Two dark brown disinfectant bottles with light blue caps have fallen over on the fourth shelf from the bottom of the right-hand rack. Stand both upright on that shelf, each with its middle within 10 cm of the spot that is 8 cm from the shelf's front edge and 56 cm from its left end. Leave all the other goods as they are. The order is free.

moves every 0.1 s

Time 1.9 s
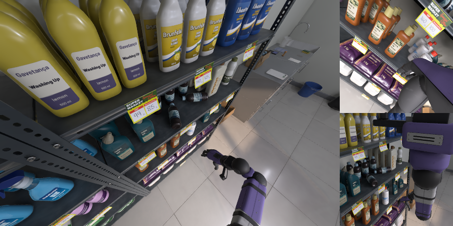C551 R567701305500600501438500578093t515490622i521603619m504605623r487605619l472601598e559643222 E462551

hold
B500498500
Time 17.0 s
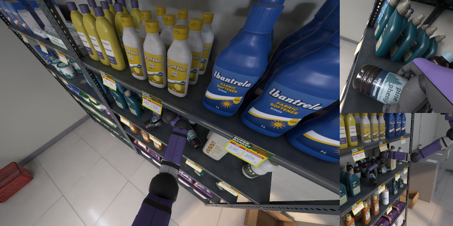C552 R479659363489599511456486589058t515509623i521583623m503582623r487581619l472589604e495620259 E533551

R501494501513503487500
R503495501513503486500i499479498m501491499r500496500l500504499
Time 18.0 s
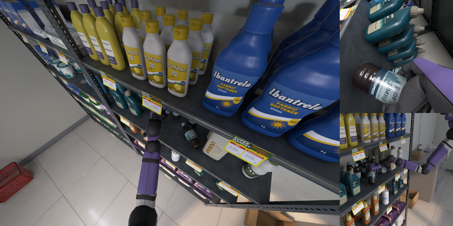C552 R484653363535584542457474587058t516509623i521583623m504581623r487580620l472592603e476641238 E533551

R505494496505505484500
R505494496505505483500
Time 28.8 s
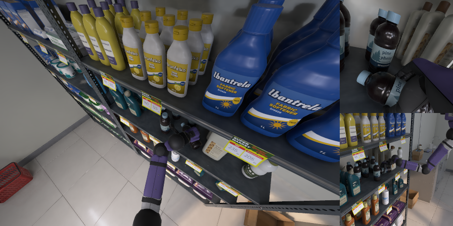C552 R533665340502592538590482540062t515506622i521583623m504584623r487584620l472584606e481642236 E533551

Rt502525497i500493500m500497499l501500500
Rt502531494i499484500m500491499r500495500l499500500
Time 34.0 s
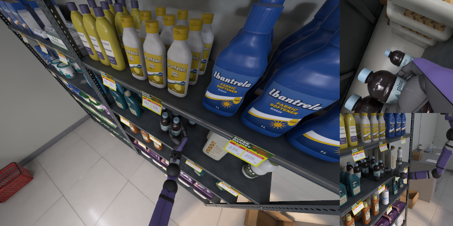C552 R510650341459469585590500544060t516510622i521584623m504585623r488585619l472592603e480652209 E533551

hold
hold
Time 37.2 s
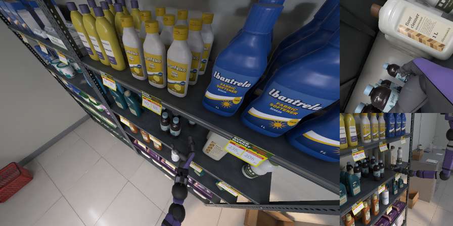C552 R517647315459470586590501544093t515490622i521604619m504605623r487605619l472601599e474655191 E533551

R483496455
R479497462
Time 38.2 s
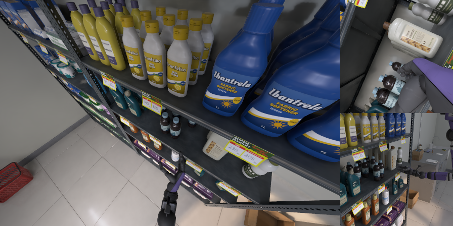C552 R503646294459469586590501544093t515490622i521604619m504605623r487605619l472601599e458651168 E533551

hold
hold
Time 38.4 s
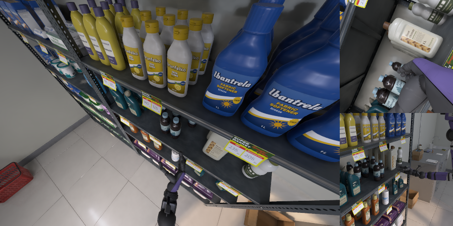C552 R503646294459469586590501544093t515490622i521604619m504605623r487605619l472601599e458651168 E533551

hold
hold
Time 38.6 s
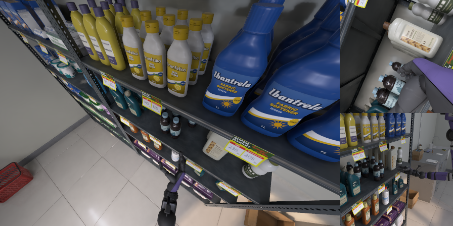C552 R503646294459469586590501544093t515490622i521604619m504605623r487605619l472601599e458651168 E533551

hold
hold
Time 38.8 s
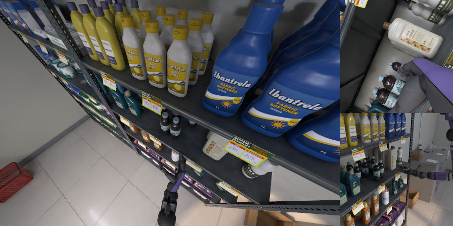C552 R503646294459469586590501544093t515490622i521604619m504605623r487605619l472601599e458651168 E533551

done
